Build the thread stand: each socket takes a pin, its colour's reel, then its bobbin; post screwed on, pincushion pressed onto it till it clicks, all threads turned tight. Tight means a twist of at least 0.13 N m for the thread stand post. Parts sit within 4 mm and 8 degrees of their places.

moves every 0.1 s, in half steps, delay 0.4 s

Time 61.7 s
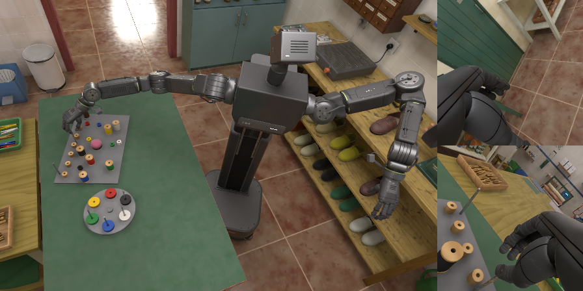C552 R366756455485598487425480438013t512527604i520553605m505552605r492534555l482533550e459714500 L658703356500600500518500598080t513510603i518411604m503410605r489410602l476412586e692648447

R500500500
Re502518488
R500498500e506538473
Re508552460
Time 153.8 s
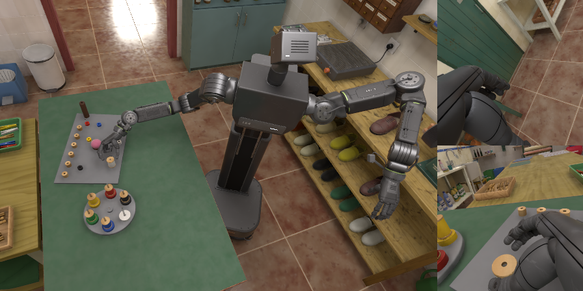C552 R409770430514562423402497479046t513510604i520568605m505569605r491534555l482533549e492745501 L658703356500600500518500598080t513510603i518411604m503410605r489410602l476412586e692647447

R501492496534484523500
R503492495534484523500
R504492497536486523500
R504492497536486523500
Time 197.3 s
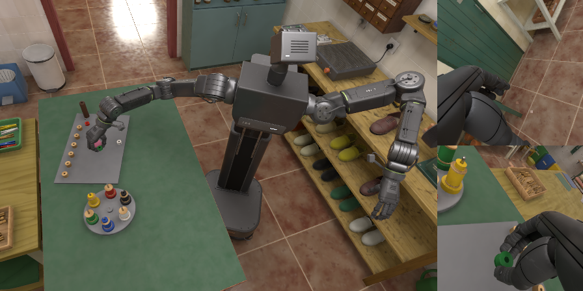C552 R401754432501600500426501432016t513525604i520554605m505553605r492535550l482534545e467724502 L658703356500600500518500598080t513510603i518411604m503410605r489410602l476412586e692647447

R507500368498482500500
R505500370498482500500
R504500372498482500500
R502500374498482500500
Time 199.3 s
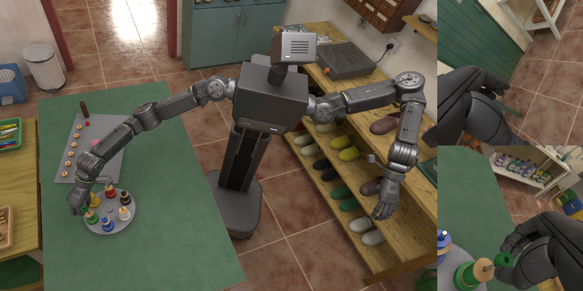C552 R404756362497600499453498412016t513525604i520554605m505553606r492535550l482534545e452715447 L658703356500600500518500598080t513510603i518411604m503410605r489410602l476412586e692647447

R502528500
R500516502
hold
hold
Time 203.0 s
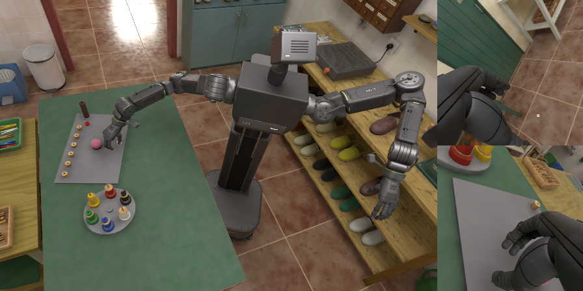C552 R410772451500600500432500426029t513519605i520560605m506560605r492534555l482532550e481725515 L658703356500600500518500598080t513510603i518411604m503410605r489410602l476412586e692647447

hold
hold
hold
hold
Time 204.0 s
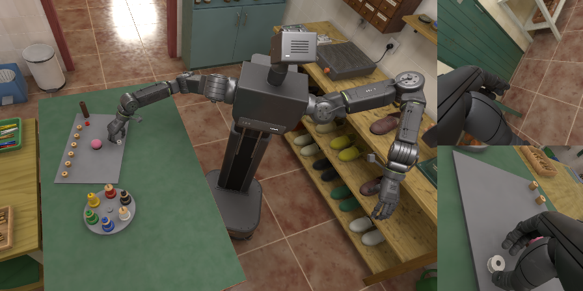C552 R411777462500600500431500428029t513519605i520560605m506560605r492534555l482532550e488727519 L658703356500600500518500598080t513510603i518411604m503410605r489410602l476412586e692647447

hold
hold
Rt500503500i500498500m500497500
Rt500505500i500496500m500495500
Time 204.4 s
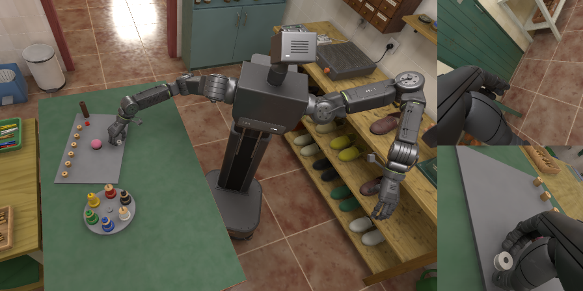C552 R411781462500600500431500428029t513519605i520560605m506560605r492534555l482532550e489729517 L658703356500600500518500598080t513510603i518411604m503410605r489410602l476412586e692647447

Rt500505500i500496500m500495500
Rt500505500i500496500m500494500
Rt500504500i500496500m500494500
Rt499500500i500496500m500499500
Ri500495500
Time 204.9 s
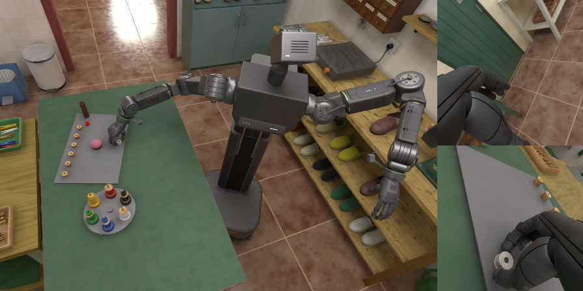C552 R411781462500600500431500428022t513522605i520557605m506556605r492534555l482532550e489729517 L658703356500600500518500598080t513510603i518411604m503410605r489410602l476412586e692647447

Rt500503499i499500500m500497499
Rt501509498i499499499m500495498r500500499l500500499
Rt501508498r500500498l501501498
R500498500m499497499r500500497
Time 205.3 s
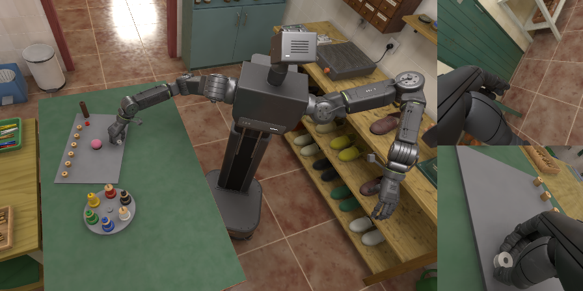C552 R411781462500600500431500428018t512523605i520553605m506553606r492534555l482532550e489729517 L658703356500600500518500598080t513510603i518411604m503410605r489410602l476412586e692647447

R503484492500496500500t500506499l500500498
R507468479500494500500m500496499l500500498
R513458450500490500500t500505499r500501498
R521454420500486500500
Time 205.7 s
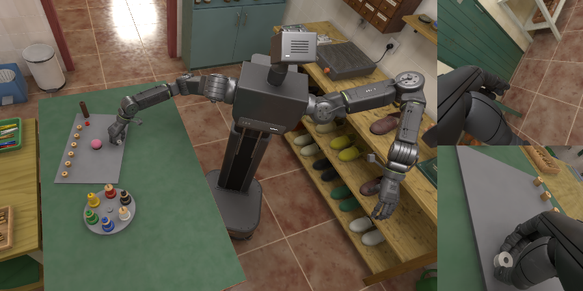C552 R411781462500600500431500428016t513524604i520554605m506552606r492534554l482533548e489729517 L658703356500600500518500598080t513510603i518411604m503410605r489410602l476412586e692647447

R525456395498482500500
R530458383498482498500t500506498
R531460378500482498500t500507498i500497499l500501499
R533460376500480500500r499500499
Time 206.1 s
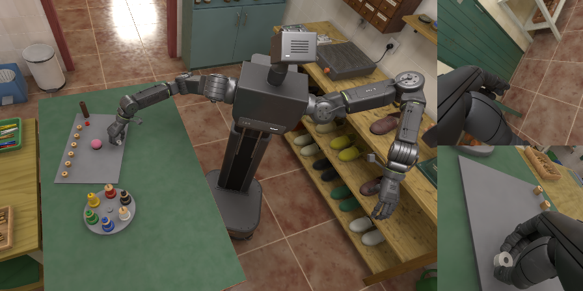C552 R412776457500600500433500425016t513524605i520554605m506553606r492534551l482533546e487728517 L658703356500600500518500598080t513510603i518411604m503410605r489410602l476412586e692647447

R533460378500480500500m499495498
R533460378498480500500
R531460378498482498500
R531460378498482500500
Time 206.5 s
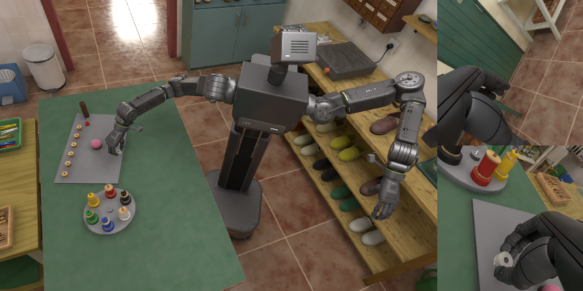C552 R417769437500600500442500419016t513525604i520553605m506553606r492535551l482534546e480728512 L658703356500600500518500598080t513510603i518411604m503410605r489410602l476412586e692647447

R531460378500482500500
R531460378500480500500
R533460378498480498500
R533460378498480498500
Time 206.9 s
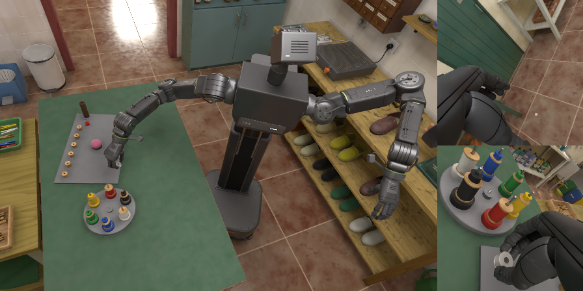C552 R422763418500600500450500413015t513525604i520553605m505552606r491535550l482534545e470727502 L658703356500600500518500598080t513510603i518411604m503410605r489410602l476412586e692647447

R533460378498482500500
R531464380498482500500
R528476387498482500500
R526490397498480498500
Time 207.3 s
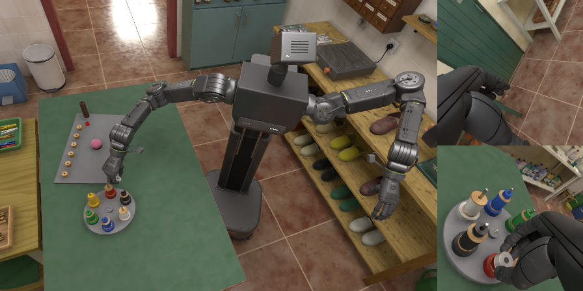C552 R427757397500600501461501408015t513525604i520553605m505552606r491535550l482534545e458722488 L658703356500600500518500598080t513510603i518411604m503410605r489410602l476412586e692647447

R519510424498482498500
R514524456498486500500
R507524481
hold
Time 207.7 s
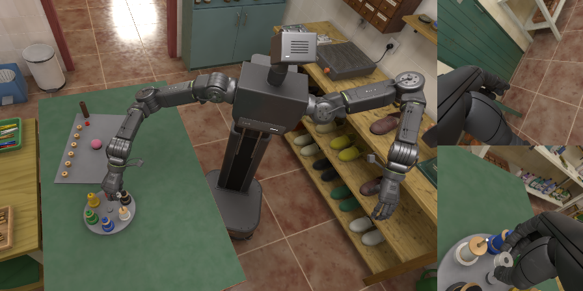C552 R432751373500600501472501404015t513525604i520553605m505552606r491535550l482534545e450715471 L658703356500600500518500598080t513510603i518411604m503410605r489410602l476412586e692647447

hold
hold
hold
R507506507498500502500
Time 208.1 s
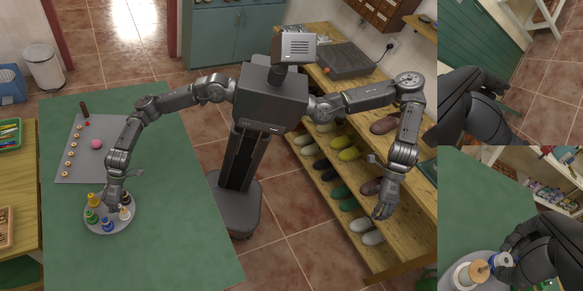C552 R434754365500600501479501402015t513525604i520553605m505552606r491535550l482534545e451718461 L658703356500600500518500598080t513510603i518411604m503410605r489410602l476412586e692647447

R514514512497500507500
R514520514
R509522509
R505528503t499507499i500498500
R502534500
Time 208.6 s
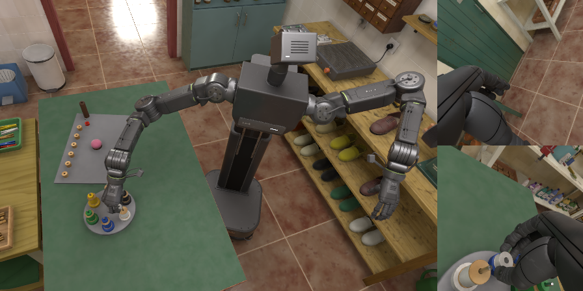C552 R434754365500600500480500402015t513525604i520553605m505552606r491535550l482534545e451718461 L658703356500600500518500598080t513510603i518411604m503410605r489410602l476412586e692647447

R502534502
R502528502
hold
hold
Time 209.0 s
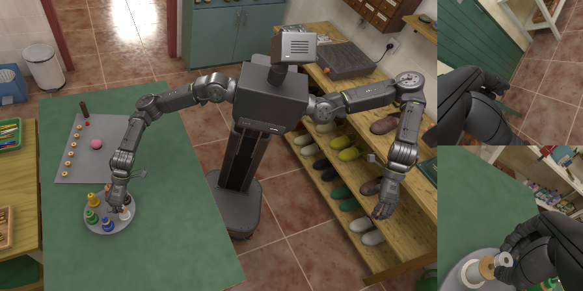C552 R436758367497600499480498402015t513525604i520553605m505552606r491535550l482534545e452719464 L658703356500600500518500598080t513510603i518411604m503410605r489410602l476412586e692647447

hold
R500502502
hold
Rt500505499m500496499
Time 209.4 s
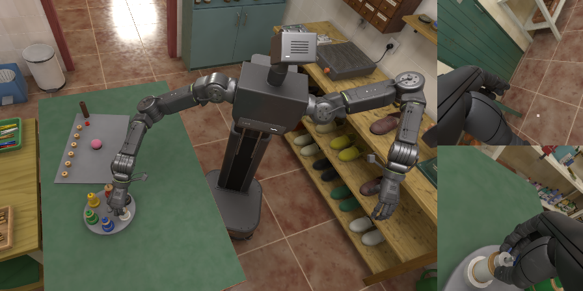C552 R436764366497600499480498402015t512525605i520553605m505552606r491535550l482534545e453722464 L658703356500600500518500598080t513510603i518411604m503410605r489410602l476412586e692647447

R500500502500502500500t500502500i500499500m500499500
R500500502500506500500t500499500i500501500m500501500
R500500502500508500500t500499500i500502500m500501500
R498496502500510500500t500498500i500503500m500502500
R498480502500510500500t500498500i500503500m500503500
R499458504498514502500t500495500i500505500m500507500r500500501l500500501
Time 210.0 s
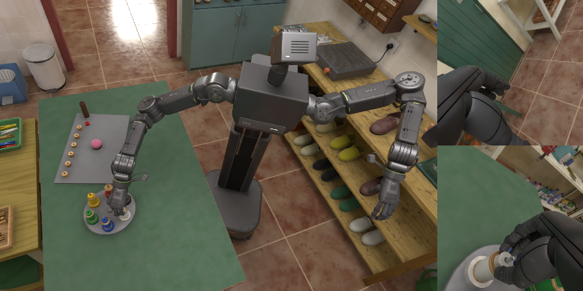C552 R436764366497600499479498402016t512524605i520553605m505553606r491535550l482534545e453722463 L658703356500600500518500598080t513510603i518411604m503410605r489410602l476412586e692647447

R495432511498522502500m500506499r500500502
R491418522498532502500t501497499l500500501
R479422539498540502500r500500502l500500501
R468440557498544502500l500500501e480454543
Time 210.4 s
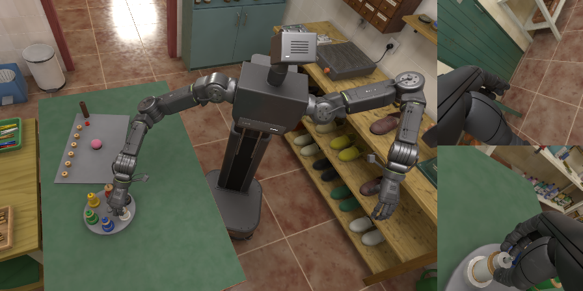C552 R436762367497600499473499404022t512522605i520556605m505556606r491535550l482534545e454722463 L658703356500600500518500598080t513510603i518411604m503410605r489410602l476412586e692647447

R455472579498546502500r500500502l500500501e483452563
R445500597498546500500m500499500l500500501
R439520608498546502500r500500502l500500501
R434528615500546502500
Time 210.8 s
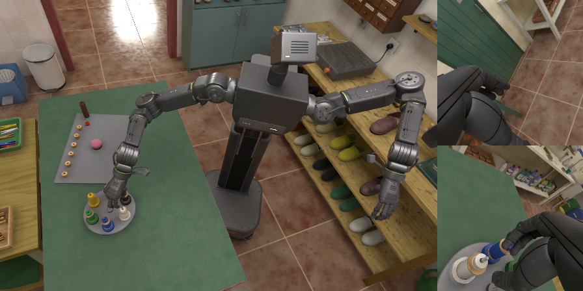C552 R434750371495600499455497411029t513518604i520560605m505561605r491535552l481534547e451718466 L658703356500600500518500598080t513510603i518411604m503410605r489410602l476412586e692647447

R430530619500546502500l501500501
R431532621500546502500r500499501
R431532621499546504500
R431534621501546504500l500499501
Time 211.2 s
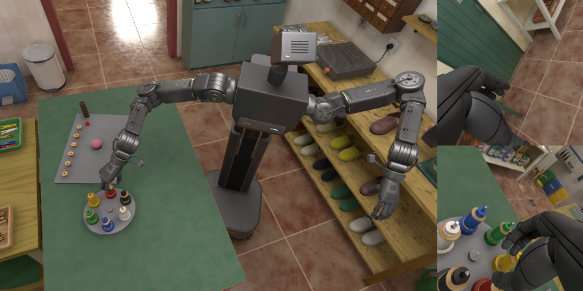C552 R425749387494600499433495426029t513518604i520560605m505560605r491534554l481534548e451714478 L658703356500600500518500598080t513510603i518411604m503410605r489410602l476412586e692647447

R429534621501546504500
R431534621500546502500e539522543
R430534619500546502500e534518538
R430534619500546502500e531514532
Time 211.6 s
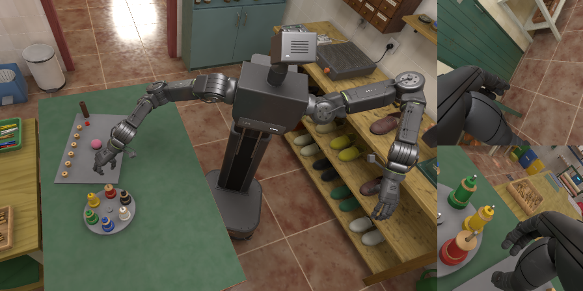C552 R413754407493600499416494447029t513518604i520560605m505560605r491534556l482534549e458721490 L658703356500600500518500598080t513510603i518411604m503410605r489410602l476412586e692647447

R430534619501546504500e528514524
R433534621499546504500e525514517
R433536621499546504500e520514511
R432534619498546502500e511510505
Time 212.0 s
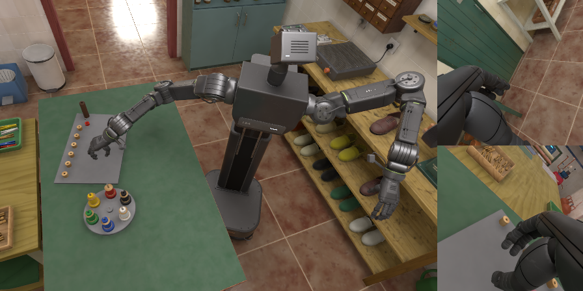C552 R401760427492600501404493471029t513518604i520560605m505560605r491533556l482533550e465726498 L658703356500600500518500598080t513510603i518411604m503410605r489410602l476412586e692647447

R432534619500546502500e504506497
R430534619500546502500e497502492
R432534619500546502500e490500485
R432534617500546502500e483496480
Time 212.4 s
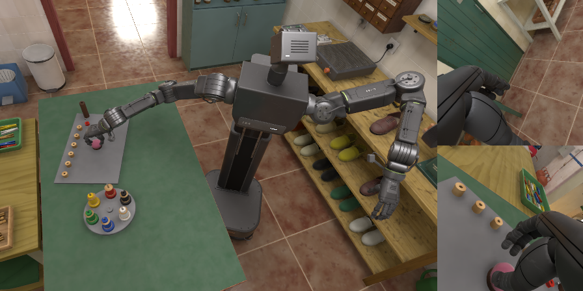C552 R389765447491600501400491498029t513518604i520560605m505560605r491533556l482533550e470728501 L658703356500600500518500598080t513510603i518411604m503410605r489410602l476412586e692647447

R437532610498544502500e476492475
R442530601501540504500
R455524581501532504500
R468518559500524502500
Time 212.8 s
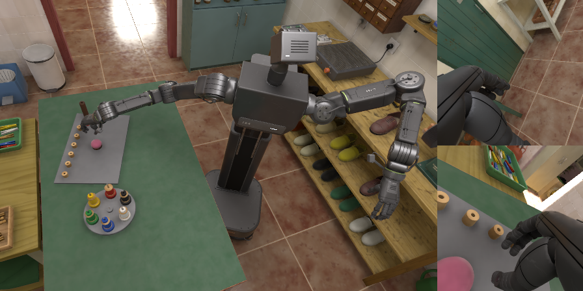C552 R378771468491600503404490525029t513518604i520560605m505560605r491533556l482533550e470728500 L658703356500600500518500598080t513510603i518411604m503410605r489410602l476412586e692647447

R483510535
hold
hold
hold
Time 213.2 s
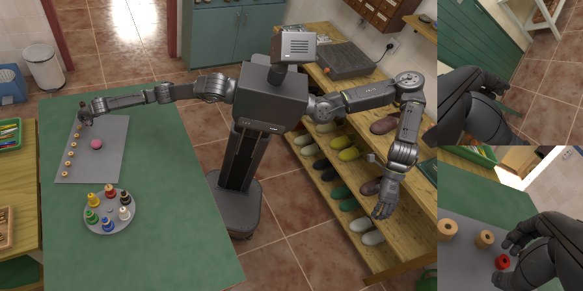C552 R368775484490599505412489546029t513518604i520560605m505560605r491533556l482533550e465727496 L658703356500600500518500598080t513510603i518411604m503410605r489410602l476412586e692647447

hold
R500510500502500500500
R498520500
R498526500
R498526500
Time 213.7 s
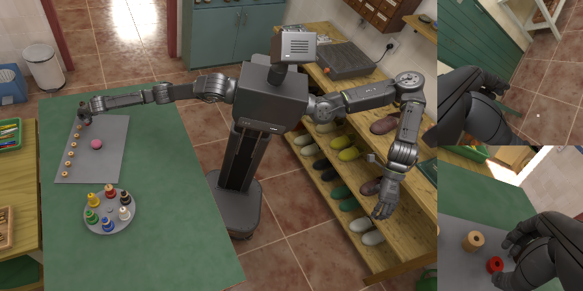C552 R367776487490599505414489550029t513518604i520560605m505560605r491533556l482533550e464726494 L658703356500600500518500598080t513510603i518411604m503410605r489410602l476412586e692647447

R500518500
hold
hold
hold
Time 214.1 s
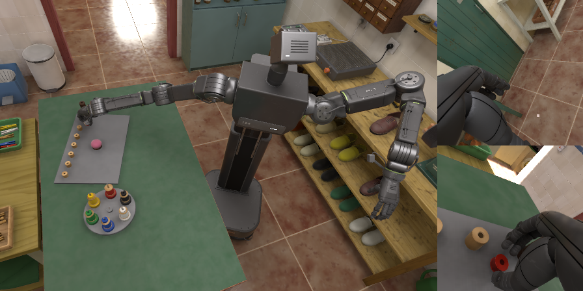C552 R366780487491599506414489550029t513518604i520560605m505560605r491533556l482533550e463726493 L658703356500600500518500598080t513510603i518411604m503410605r489410602l476412586e692647447

hold
Rt500504500i500495500m500495500
hold
Ri500495500m500495500
Rt500504500i500495500m501495500
Rt500504500i500495500m501495500
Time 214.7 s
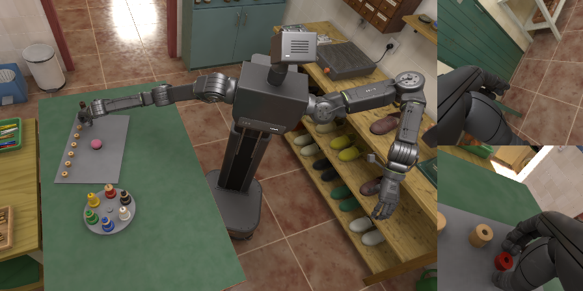C552 R366781487491599505414489550029t513518604i520560605m505560605r491533556l482533550e463726492 L658703356500600500518500598080t513510603i518411604m503410605r489410602l476412586e692647447

Rt500504500i499495500m500495500
Rt500503500i499495500m500495500
Ri499499499m500499499l501500500
Rt500507498i500498498m500498498r500501498l501500499
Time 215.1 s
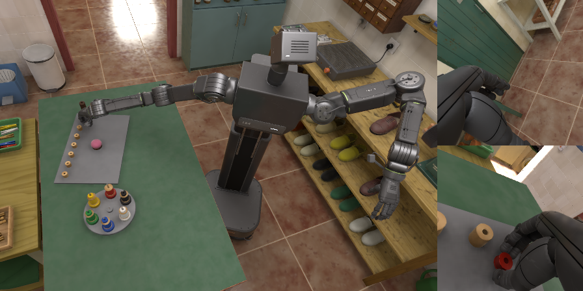C552 R366781487491599505414489550020t513521604i520554605m505554605r491533556l482533550e463726492 L658703356500600500518500598080t513510603i518411604m503410605r489410602l476412586e692647447

Ri500498499r500500497l501500498
R500490502502498502500t500508498m500497499
R500468500502494502500i499497500r500500498l500500498
R501438494500488502500
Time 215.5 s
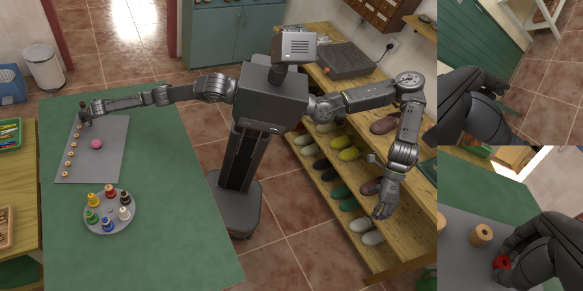C552 R366781487491599505414489550016t513521605i520550606m506550606r491533556l482533550e463726492 L658703356500600500518500598080t513510603i518411604m503410605r489410602l476412586e692647447

R506408485500478500500i499496499r500500498l500500498
R511392466500468500500
R516388443500460500500e504472540
R522404416500458500500e500476526
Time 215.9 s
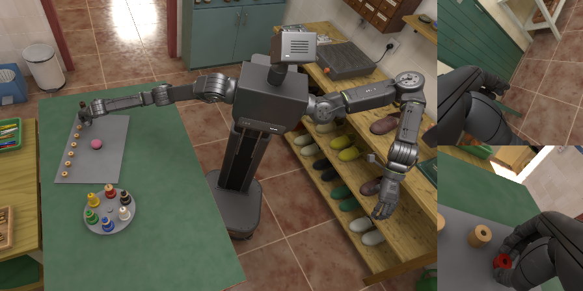C552 R366780487490599506413488549016t513522604i520551605m506551605r491534553l482533547e463726493 L658703356500600500518500598080t513510603i518411604m503410605r489410602l476412586e692647447

R527426393500458500500r500501499l500501499e494482511
R533452376500460498500e489490495
R535474368500462498500e485496482
R539490365498464498500e484498476
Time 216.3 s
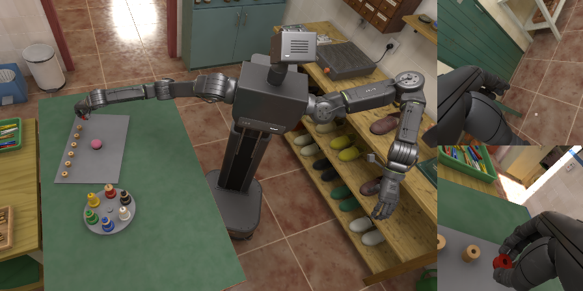C552 R367763482489599504407488534015t513522604i520550606m506551605r492533551l482533546e465723500 L658703356500600500518500598080t513510603i518411604m503410605r489410602l476412586e692647447

R543498364498466500500e484500474
R550500368498466500500
R556500371498466498500
R563500374498466498500
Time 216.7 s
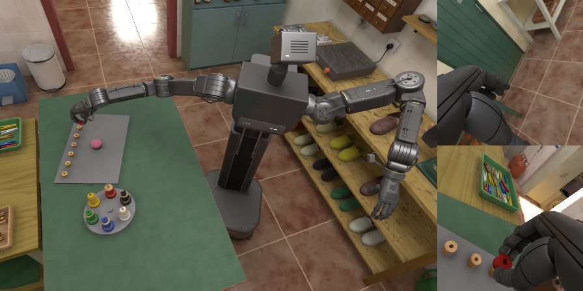C552 R372753463488599502401488511015t513522604i520550606m506551605r492534550l482534545e463721500 L658703356500600500518500598080t513510603i518411604m503410605r489410602l476412586e692648447

R569500377498466498500
R576500382500466500500e484492474
R580498385500466500500
R587500388498466498500
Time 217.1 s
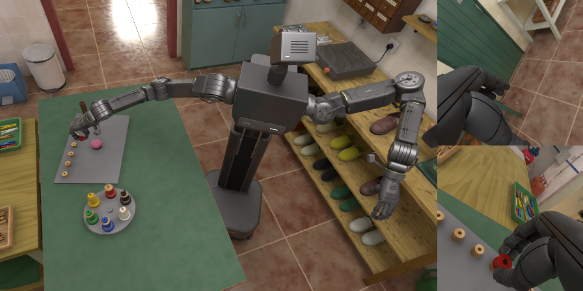C552 R378753442488599500401488493015t513522604i520550606m506551605r492534550l482534545e461721496 L658703356500600500518500598080t513510603i518411604m503410605r489410602l476412586e692648447

R589500390498466498500
R590502396498468498500
R587502403498468498500e480486462
R575504416498472498500
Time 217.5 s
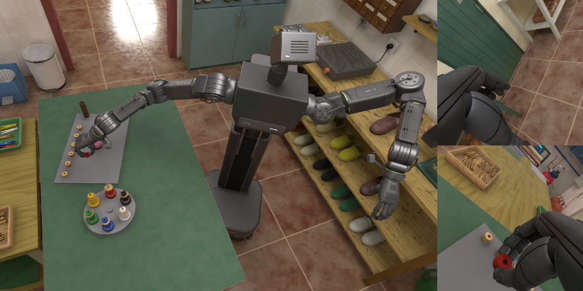C552 R392753419488599498405488471015t513522604i520550606m506551605r492534550l482534545e458720491 L658703356500600500518500598080t513510603i518411604m503410605r489410602l476412586e692647447

R558506437498478498500
R535508461500484500500
R518504481
hold
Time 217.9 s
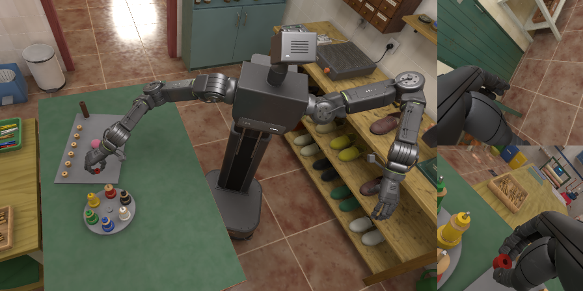C552 R407753400489599496412488454015t513522604i520550606m506551605r492534550l482534545e455719485 L658703356500600500518500598080t513510603i518411604m503410605r489410602l476412586e692647447

R502500500498500498500
hold
hold
R506506501495500497500
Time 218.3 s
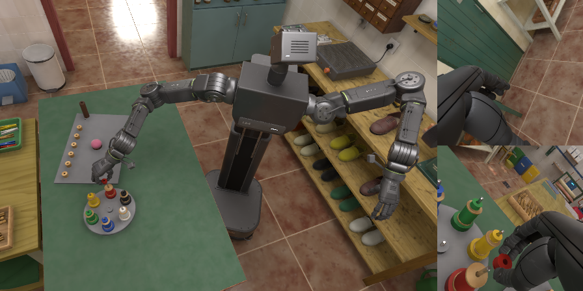C552 R414754392490599495417488445015t513522604i520550606m506551605r492534550l482534545e453717481 L658703356500600500518500598080t513510603i518411604m503410605r489410602l476412586e692647447

R510512503493500493500
R510518503493500493500
R507522503
R502528502
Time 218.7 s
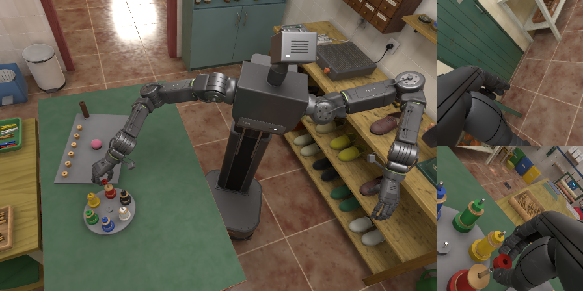C552 R414754391490599494418489444015t513522604i520550606m506551605r492534550l482534545e453717481 L658703356500600500518500598080t513510603i518411604m503410605r489410602l476412586e692647447

R502534502
R502532502
R502526502
R502516502
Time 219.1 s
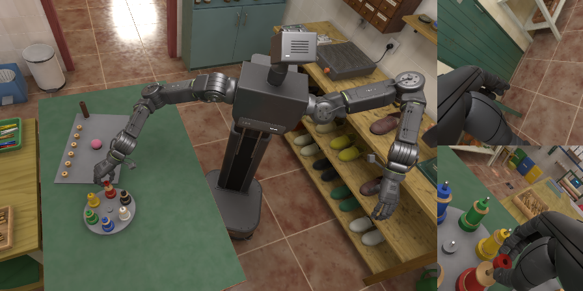C552 R416757391494599490417489445015t513522604i520550606m506551605r492534550l482534545e455720482 L658703356500600500518500598080t513510603i518411604m503410605r489410602l476412586e692647447

hold
hold
R500500502
hold
